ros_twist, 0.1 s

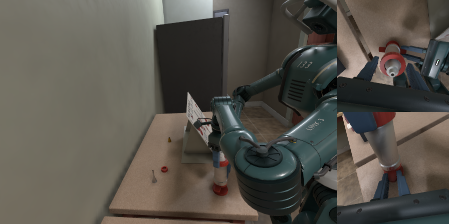R 342 142 44, 8 85 -52, 100 -10 0, 19. L 346 184 155, 0 0 -100, -24 -97 0, 66. Base. Camera 276 705 555, 43 -83 -36, -90 -42 -10

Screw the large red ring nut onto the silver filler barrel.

right_twist: {linear: {x: 0.000, y: 0.000, z: 0.000}, angular: {x: 0.00, y: 0.00, z: 0.00}}
right_gripper: {position: 0.000}
left_twist: {linear: {x: 0.000, y: 0.000, z: 0.000}, angular: {x: 0.00, y: 0.00, z: 2.08}}
left_gripper: {position: 0.066}
cmd_vel: {linear: {x: 0.000, y: 0.000}, angular: {z: 0.00}}
